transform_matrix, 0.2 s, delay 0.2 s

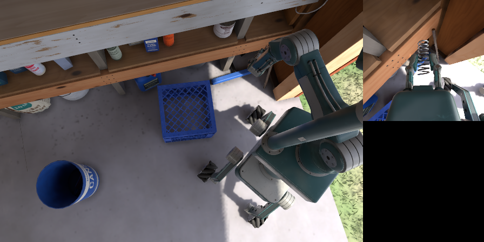R 370 431 579, 78 14 -61, 18 -98 0, 23. Base. Camera -379 353 1851, 15 12 -98, 67 -75 1
matrix: 0.599 0.179 0.780 0.370 0.113 -0.984 0.139 0.431 0.792 0.005 -0.610 0.579; gripper: 0.023
base: 0.000 0.000 0.000

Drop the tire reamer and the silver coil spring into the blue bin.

matrix: 0.599 0.179 0.781 0.370 0.113 -0.984 0.139 0.431 0.793 0.005 -0.609 0.579; gripper: 0.000
base: -0.069 0.001 0.010
